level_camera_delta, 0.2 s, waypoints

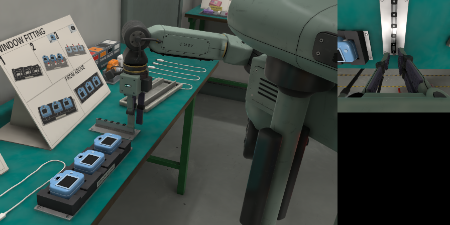R -66 503 973, 0 100 0, 32 -1 95, 21. Base. Camera 556, 3 44 90, 100 -7 0

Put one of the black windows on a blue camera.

R499506500
